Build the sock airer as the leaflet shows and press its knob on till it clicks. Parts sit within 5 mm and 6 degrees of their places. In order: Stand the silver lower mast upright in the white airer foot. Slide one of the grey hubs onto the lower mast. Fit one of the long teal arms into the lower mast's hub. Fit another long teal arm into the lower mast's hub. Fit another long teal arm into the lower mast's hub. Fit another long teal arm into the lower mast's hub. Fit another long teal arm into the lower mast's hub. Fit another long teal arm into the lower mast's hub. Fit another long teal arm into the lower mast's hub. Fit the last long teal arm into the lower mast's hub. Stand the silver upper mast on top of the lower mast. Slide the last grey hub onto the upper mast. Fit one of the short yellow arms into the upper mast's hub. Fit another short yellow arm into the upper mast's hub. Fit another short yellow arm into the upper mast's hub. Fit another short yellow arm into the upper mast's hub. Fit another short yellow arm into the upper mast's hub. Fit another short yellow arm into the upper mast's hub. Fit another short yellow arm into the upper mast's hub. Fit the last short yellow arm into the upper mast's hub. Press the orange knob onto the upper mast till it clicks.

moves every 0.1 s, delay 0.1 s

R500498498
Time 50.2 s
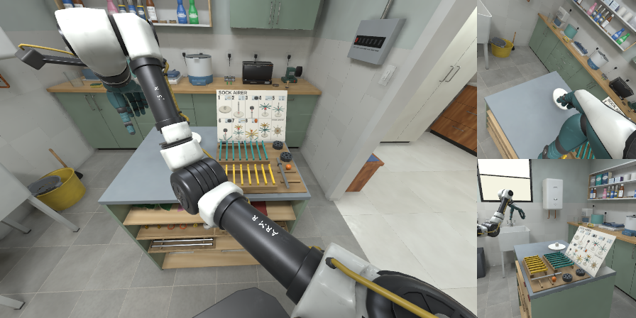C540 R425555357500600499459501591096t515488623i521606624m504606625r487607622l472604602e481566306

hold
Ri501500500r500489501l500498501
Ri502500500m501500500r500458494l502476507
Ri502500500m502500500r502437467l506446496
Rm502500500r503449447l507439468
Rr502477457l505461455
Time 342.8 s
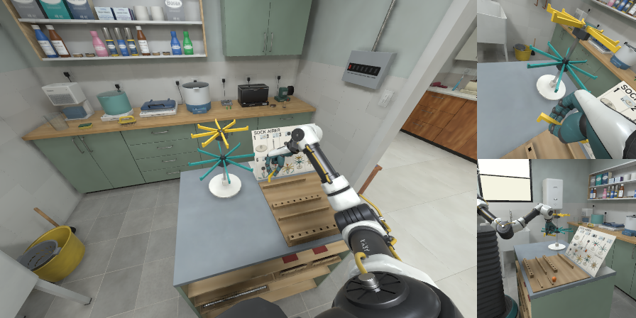C537 R535615385490597480428507569004t515538625i523557625m506556626r490543556l478541551e572602311

R464457523501530500500
R464456521502531500500
R464455519502531500500
R464455517502532500500
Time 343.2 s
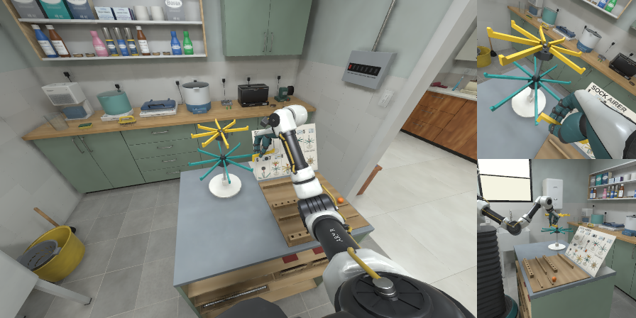C537 R522600395482597486459505591004t515538625i523557625m506556626r490543556l479541551e553602319

R464455514502532500500
R464457511502532499500
R466464509502530499500
R468473506503527498500
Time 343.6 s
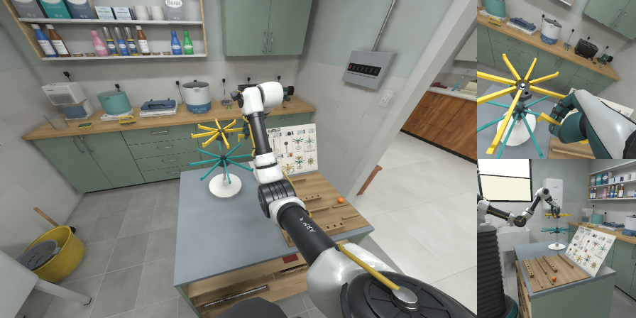C537 R506579403477597500510502599004t515538625i523557625m506556626r490543556l479541551e518589325

R473484505502524497500
R477493504502520497500
R483500502502515498500
R489503500501511498500
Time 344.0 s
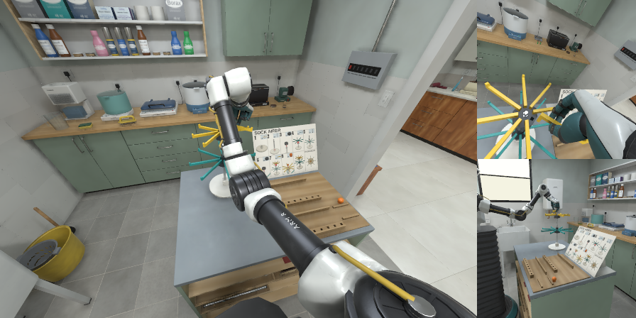C537 R496573406481598509540499592004t515538625i523557625m506556626r490543556l479541551e506582323

R495504499500506499500
R498504499
hold
R499500498
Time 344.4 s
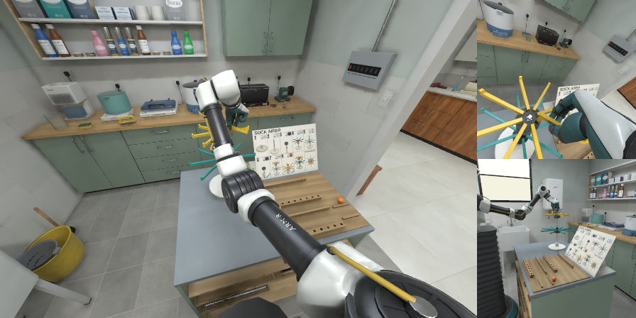C537 R494576407483598511549498587004t515538625i523557625m506556626r490543556l479541551e503582322

hold
hold
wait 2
R500498498
R500498497
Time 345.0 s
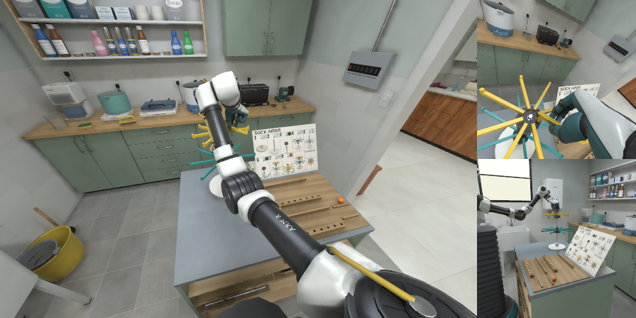C537 R493576407483598511549498587004t515538625i523557625m506556626r490543556l479541551e502583322

hold
hold
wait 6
R499499499501499498500
R499500499502497495500
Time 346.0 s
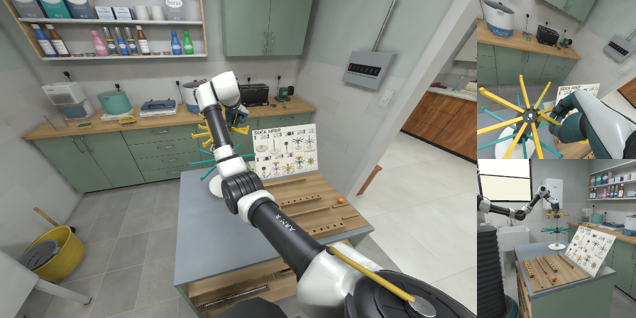C537 R493576407483598511549498587004t515538625i523557625m506556626r490543556l479541551e502583321

R499501499502496495500
R499500499502497497500
R499500499
R499501498
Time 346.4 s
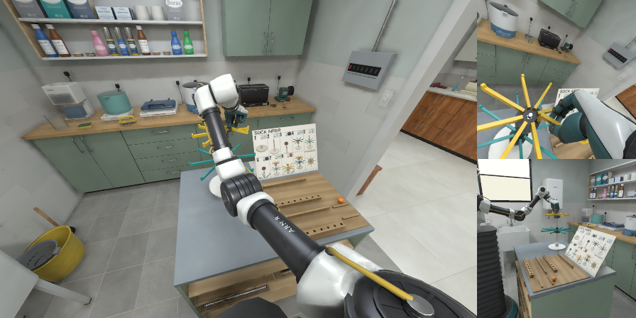C537 R494577407488598513545493589004t515538625i523557625m506556626r490543556l479541551e502584321

R500501498m500494497
R500502498
R500503498
R499504499
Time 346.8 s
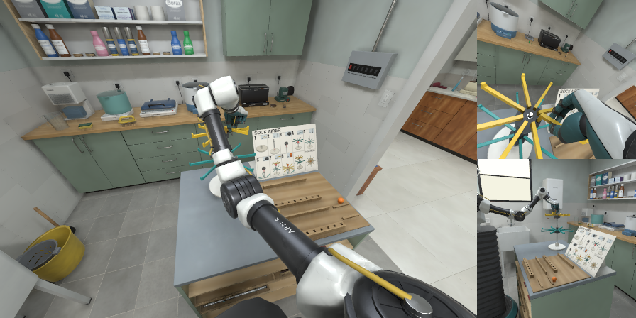C537 R494579407489598513544493589004t515537625i523557625m506556626r490543556l479541551e502586320

R499504499
R499504498
R499503498
R499503498
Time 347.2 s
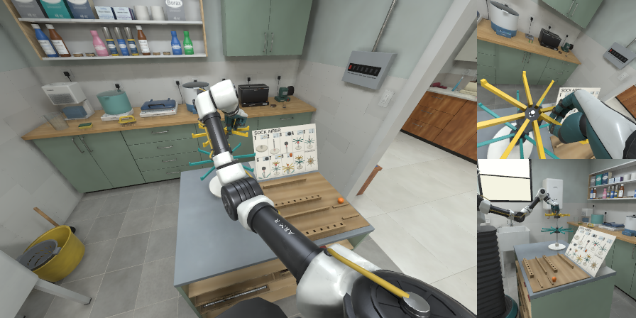C537 R493581407489598513544493589004t515537625i523557625m507556626r490543556l479541551e502587320

R500504498
R500504498
R499502499
R499500499
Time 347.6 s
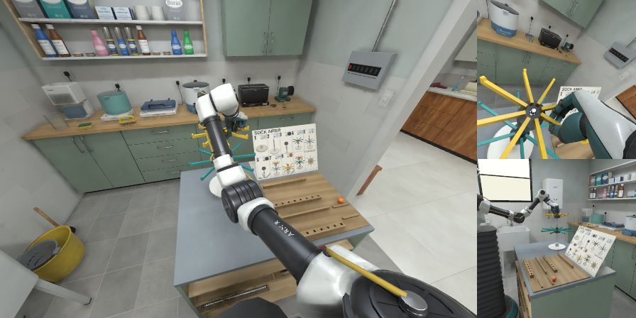C537 R493583407488598513544493589004t515537625i523557625m507556626r490543556l479541551e502589319

hold
hold
hold
Rt500508498i500496499
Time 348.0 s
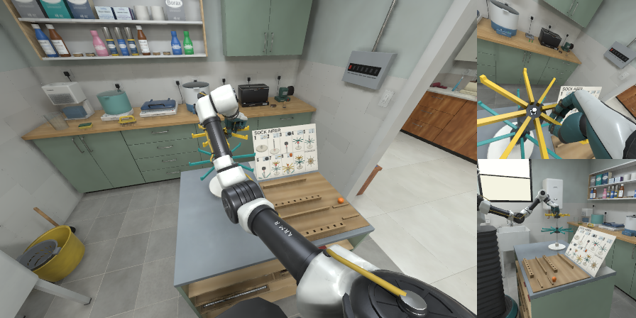C537 R493584407488598513544493589004t515537625i523557625m507556626r490543556l479541551e502589319

Rt500504499i500498500m500497499
R500499498t500499500i500501500m500501500
Rt500498500i500503500m500503500
Rt500496500i500505500m500504500
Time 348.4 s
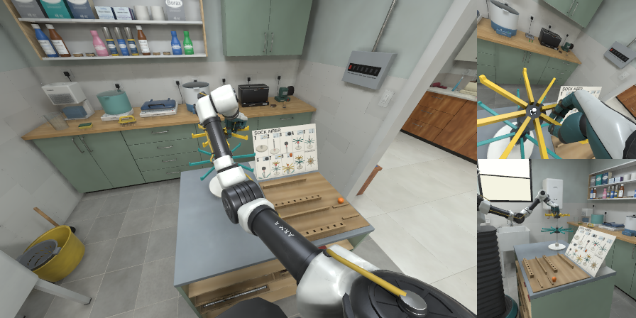C537 R493584407488598513545493589006t515536625i524557625m507557626r490543556l479541551e502589319

Rt500489499i500512500m500512499r500499502l500499501
R499497498t500484499i500515500m500517499r500497504l500499503
R499491498m500513500r500498506l501497504
R500484498t500493500l501499505
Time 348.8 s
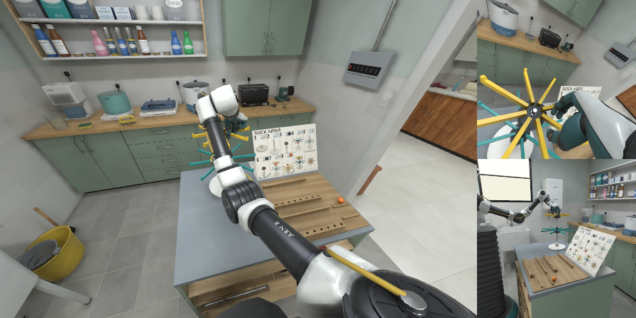C537 R493584407489598513545493589032t515523624i524571625m507571625r490541559l478540553e502589319

R507477500500502501500l500500503
R516475502500504501500r500500502l500500503
R531480505500507501500r500500502
R543488507499509502500r500500502l500500502
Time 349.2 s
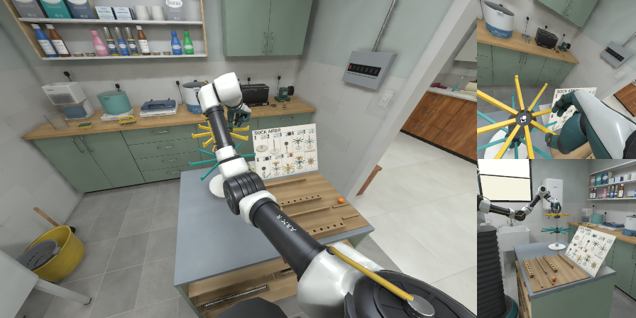C537 R501574409488598514550494587040t515519624i524574625m507574626r490541564l479539558e506583323

R551499507499509501500r500500502
R552509505499509500500
R550517501498509500500
R548520498498509500500
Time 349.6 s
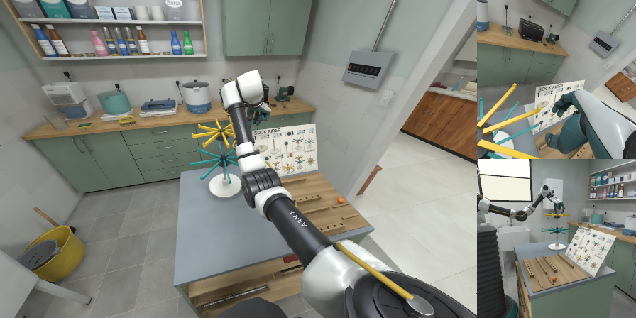C537 R522578411488598513561497579040t515519624i524574625m507574626r490541566l478539559e519585327

R547523496498509499500
R547525495497508499500
R546526494497508499500
R546527494498508499500
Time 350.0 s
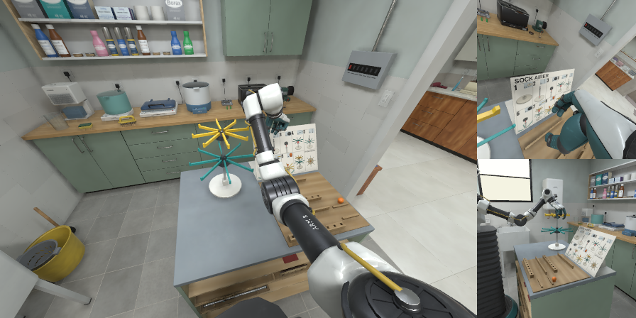C537 R543589410491599511570499571040t515519624i524574625m507574626r490541566l478539559e534593325

R545528493498508498500
R545527491497508498500
R545527490497508498500
R545527490498508499500
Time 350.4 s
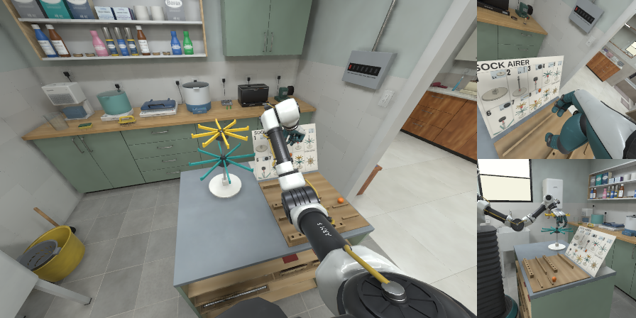C537 R560600407494599508577500563040t515519624i524574625m507574626r490541566l478539559e545599322

R544527489498508499500
R544527488498508498500
R544526488498507498500
R544526487497507498500
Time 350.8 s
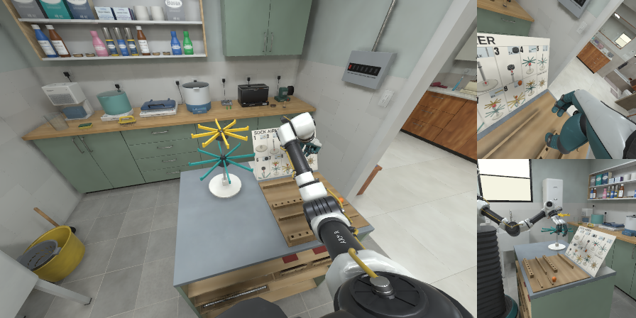C537 R579613403496600505584500554040t515519624i524574625m507574626r490541566l478539559e561603316

R544526486498508499500
R545527485498508499500
R545526484498508498500
R544526483498508498500
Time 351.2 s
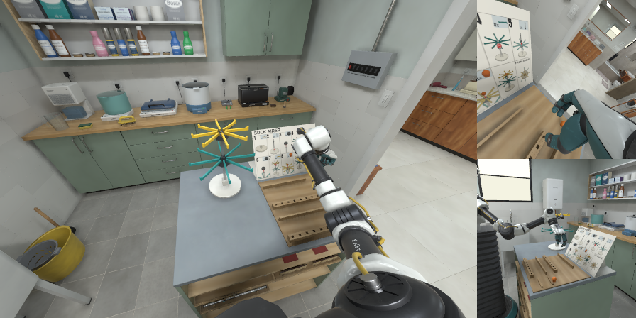C537 R599625397498600502590501544040t515519624i524574625m507574626r490541566l478539559e575603309

R542526482499508499500
R542527481499508499500
R541527480499507499500
R539527480499507499500
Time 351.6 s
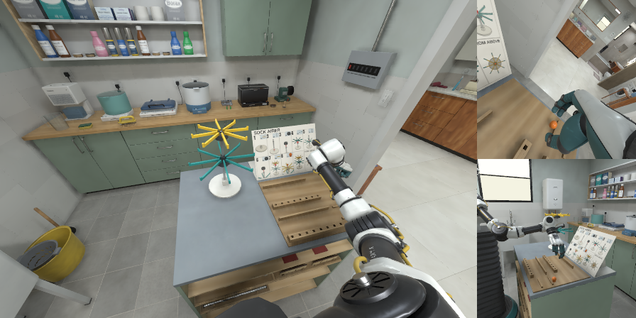C537 R617638390500600500594500533040t515519624i524574625m507574626r490541566l478539559e585602301

R533525481500507499500
R525523483501506500500
R516519487501504500500
R509516490500503500500
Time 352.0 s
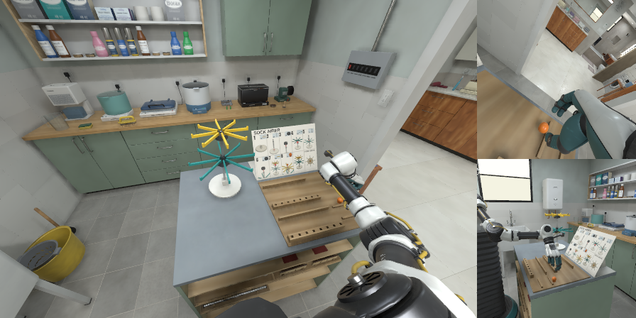C537 R630649382500600500597500524040t515519624i524574625m507574626r490541566l478539559e592601295

R503511495
R500507498
hold
hold
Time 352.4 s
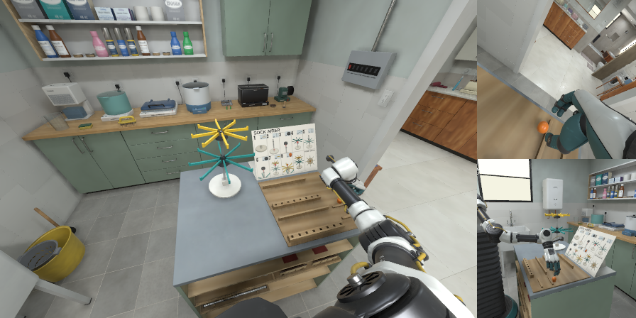C537 R632654381500600500597501522040t515519624i524574625m507574626r490541566l478539559e591602294

hold
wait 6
R498504499
R498510499501500500500
R497517499
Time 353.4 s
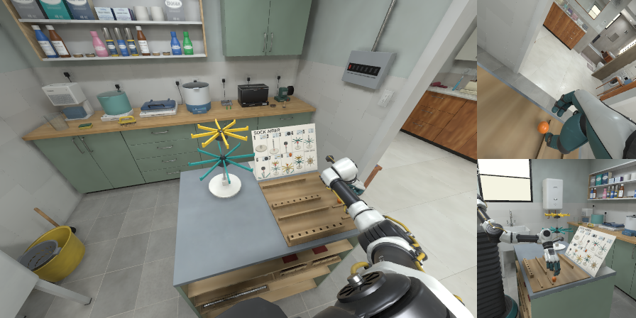C537 R632655381500600500597500523040t515519624i524574625m507574626r490541566l478539559e591603295

R498520499
R498517499
R498510499500500499500
R499503499
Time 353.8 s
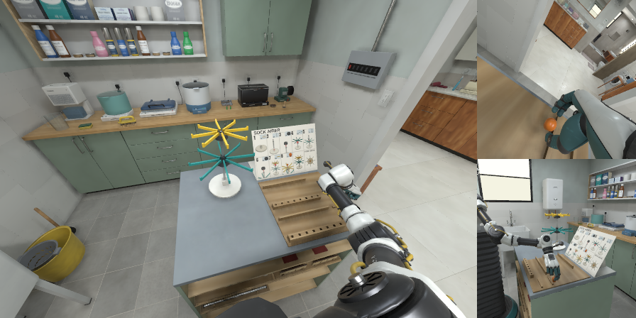C537 R632663381500600500597500523040t515519624i524574625m507574626r490541566l478539559e586606296

hold
R499498498
hold
Rt500505500i500495500m500494500
hold
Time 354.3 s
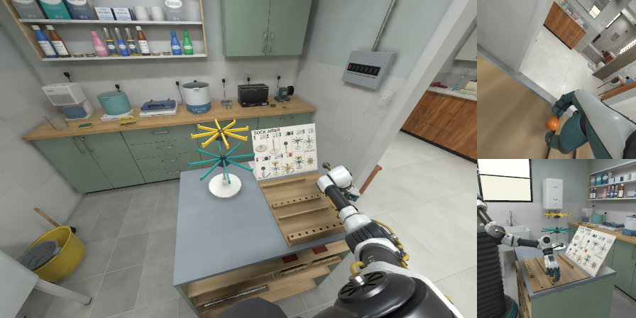C537 R632665381500600500597500523040t515519624i524574625m507574626r490541566l478539559e585607296

Rt500505500i500495500m500494500
Rt500504500i500495500m500494500
Rt500504500i500495500m500494500
Rt500504500i500495500m500494500
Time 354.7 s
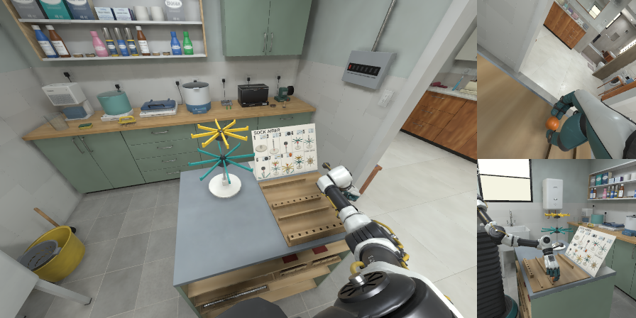C537 R632665381500600500597500523024t515526624i524566625m507564626r490541566l478539559e585607296

Rt500504500i500495500m500494500
Rt500499500i500495500m500499499
Rt500499500i500495500
Ri500494500
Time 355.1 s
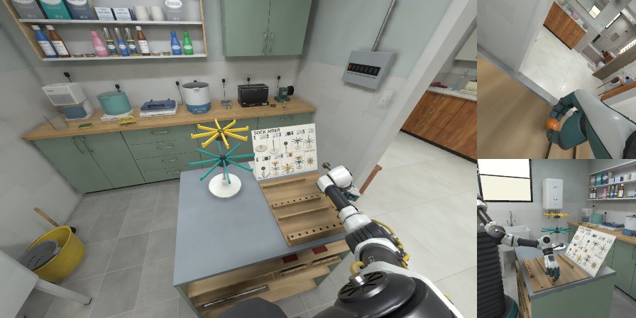C537 R632665381500600500597500523021t515526625i524561626m507562625r490541566l478539559e585607296

Rt500505499i500499499m499498499
Rt501510498i499498499m499496499r500500498l501500499
R499497499t501511498m500496499r500500497l501500497
R499491499t501508498i499496499
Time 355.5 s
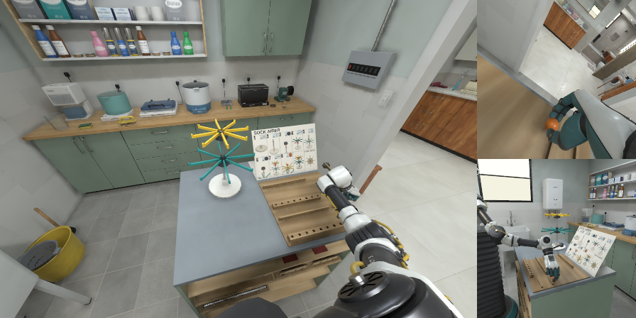C537 R632665381500600500597500523018t515528624i524561626m506561625r490541564l479539558e585607296

R498484499m500496499r500500497
R494476503499498500500r500500497l500500498
R486471508498496499500l500500498
R476467513498494499500r500500497l500501498
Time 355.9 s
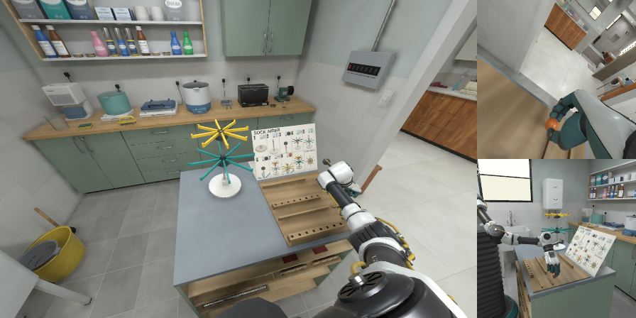C537 R629656383501600499597499525018t515528624i524560626m506561625r490540561l479539555e587605297

R466465517498493500500
R461465518498492500500
R459467518498491500500r500501499l500501498
R457468516498491500500
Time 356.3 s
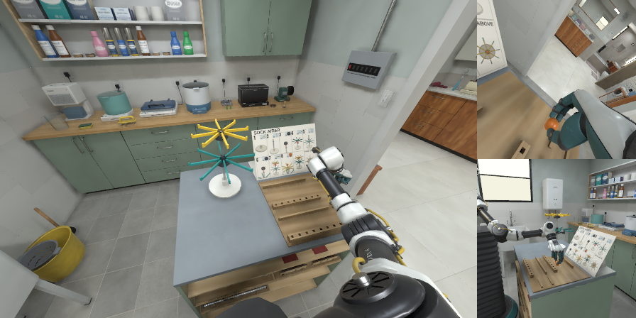C537 R616644390502600496594500535018t515528624i524560626m506561625r490540559l479540554e583604301

R456468515499492501500
R456468514500492501500m500496498r499501499
R456468513500491501500
R456468511499491501500
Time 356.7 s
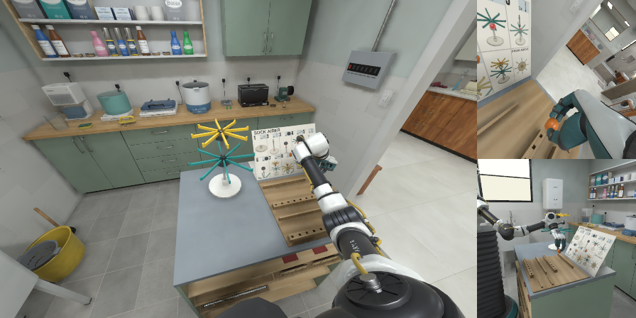C537 R598631397501600495589501546018t515528624i524560626m506561625r490542558l478541552e573605308

R454467510500492501500
R455468509500492501500
R455468508500491501500
R455467508501491501500
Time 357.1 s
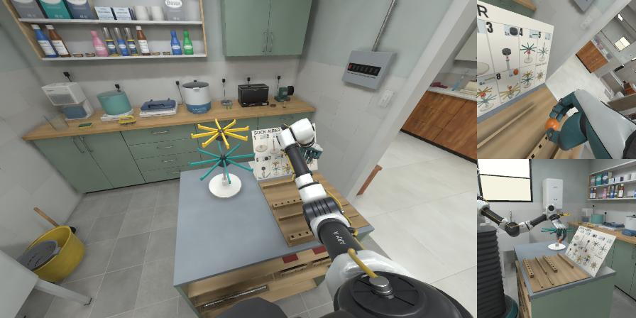C537 R579618402500600495582503557018t515528624i524560626m506561625r490542558l478541552e560604316

R455468506501492501500
R455467506501492501500
R454467505500491501500
R455467504500491501500
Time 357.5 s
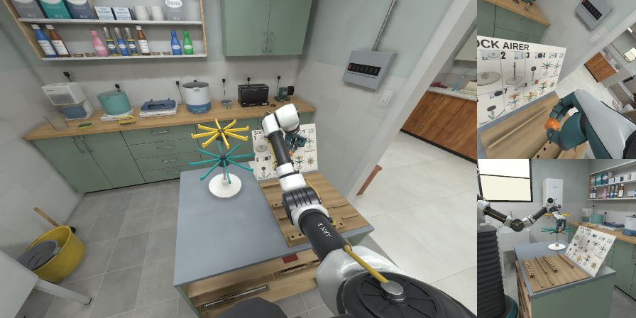C537 R560604406500600496574503567018t515528624i524560626m506561625r490542558l478541552e546599322

R455468503501491501500
R454468503501491501500
R454468502501491501500
R454468502501491501500
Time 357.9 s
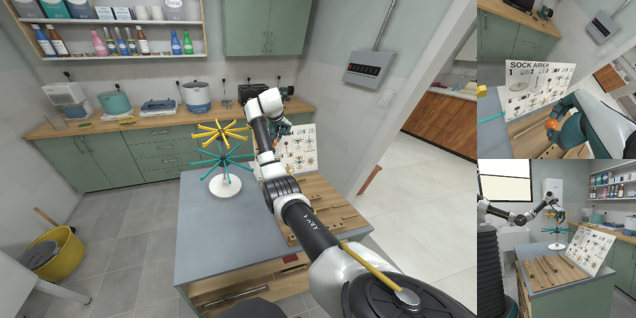C537 R538589408499600497563503578018t515528624i524560626m506561625r490542558l478541552e527589327

R453468501501491501500
R453470501502491501500
R451472501502491501500
R450475501502490501500
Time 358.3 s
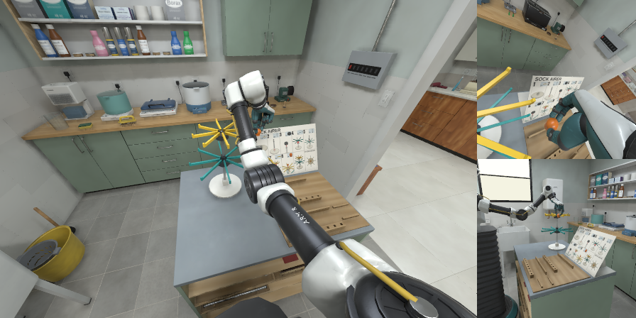C537 R520579409498600498553502585018t515528624i524560626m506561625r490542558l478541552e517581328

R449477501502490500500
R448483501501489500500
R449487501501489500500
R454494502502490500500
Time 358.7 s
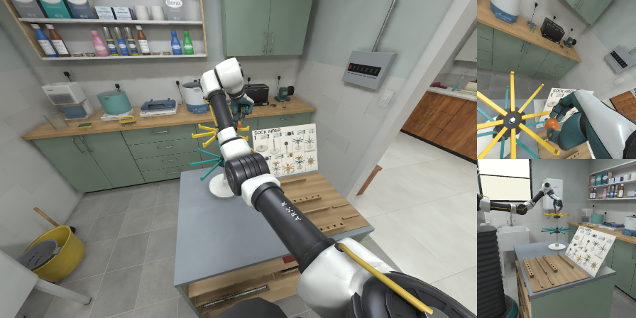C537 R499571411498600500539501592018t515528624i524560626m506561625r490542558l478541552e505570326

R461499502502491500500
R471505502500492500500
R480508502500494499500
R490509500
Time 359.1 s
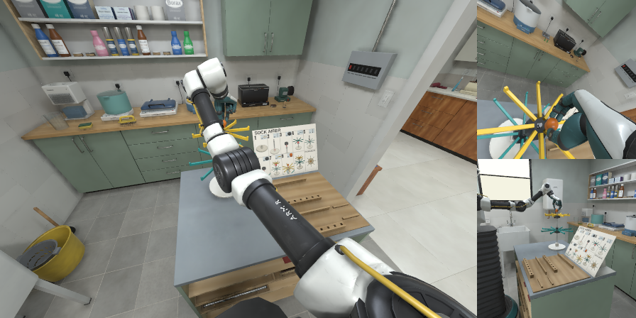C537 R484572413499600500527500596018t515528624i524560626m506561625r490542558l478541552e499564324

R496506499
hold
R500499498
hold
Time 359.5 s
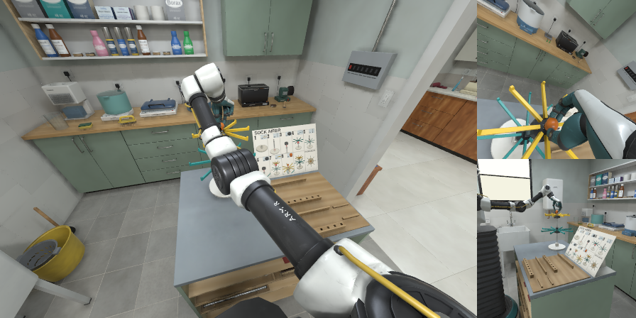C537 R482574413500600500526500596018t515528624i524560626m506561625r490542558l478541552e497565323

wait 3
Rt501507499m500495498
R500499497
hold
hold
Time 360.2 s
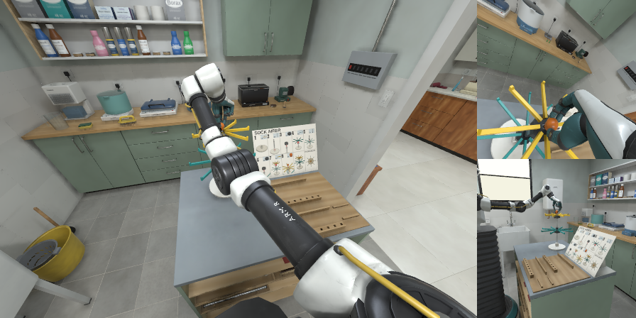C537 R482575413500600500526500596018t515527625i524560626m507561625r490542558l478541552e497566323

hold
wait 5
R500498499499499500500
R500498501498499499500
R500499502
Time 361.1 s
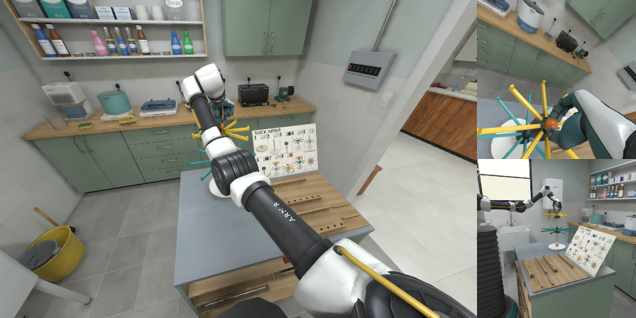C537 R482575413500600499526501597018t515527625i524560626m507561625r490542558l478541552e498564323

R500501500
R500501498
R499500498
R499501498
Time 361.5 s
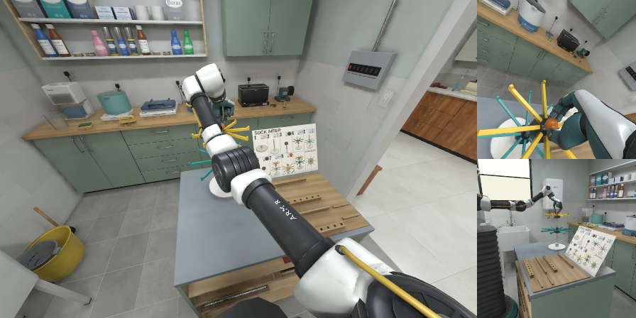C537 R483575414500600499525501597018t515527625i524560626m507561625r490542558l478541552e498564323

R499502498
R500503498
R500503498
R500503498
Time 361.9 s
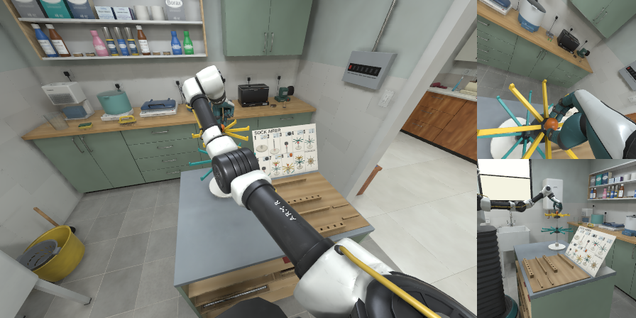C537 R482577414500600499525501597018t515527625i524560626m507561625r490542558l478541552e498565323

R499502498
R499501498
hold
hold
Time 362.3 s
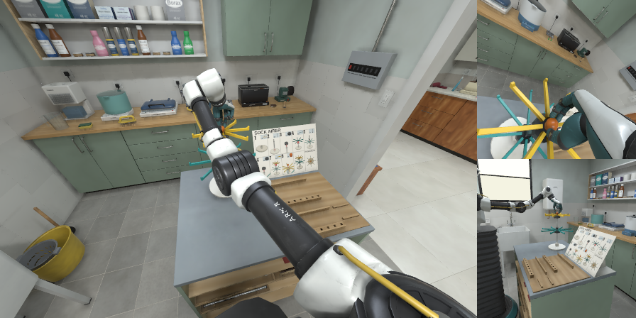C537 R482579414500600499526501597018t515527625i524560626m507561625r490542558l478541552e498567323

hold
R500499498t500509498m499494498r500501499
R500500498
R500502498l500500499
R499502498m500495497r500501499
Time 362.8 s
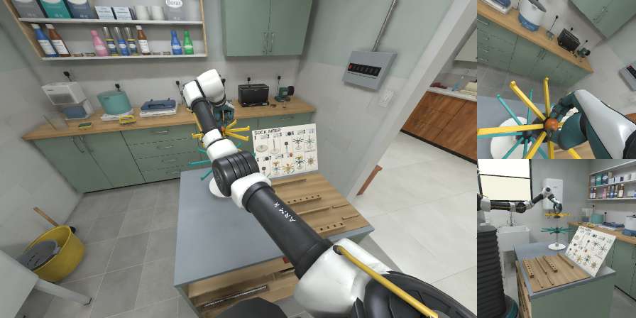C537 R483579414500600499525501597018t515527625i524560626m506560625r490543557l478541552e498567323

R499503498
R499504498t500511497i499495498m500494497l500501500
R499505498t501512497
R500506498t501514496i499495498m500493497
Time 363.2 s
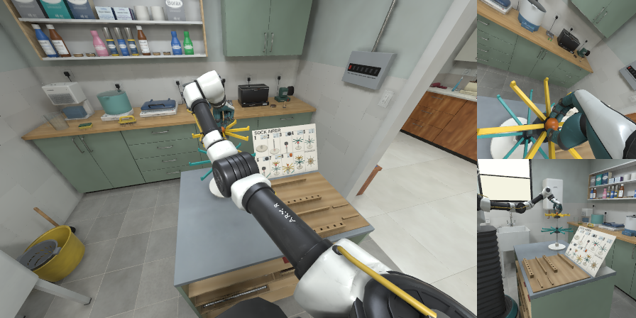C537 R482580414500600499526501597018t515527624i524559625m506560624r490543556l478542551e498568323

R499498499500500500500t501513497
R499498499
hold
hold
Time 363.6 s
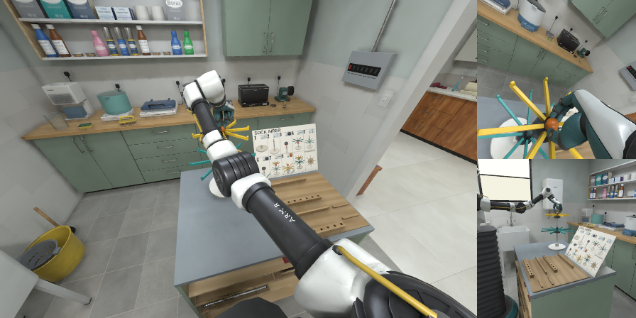C537 R482580414500600499526501597018t515528624i524560625m506561625r490543556l478542551e498568323

hold
hold
Rt500511497r500500499
Rt500509498i499496499m500494498
R500497498499500500500t500505499i500498500m500497499
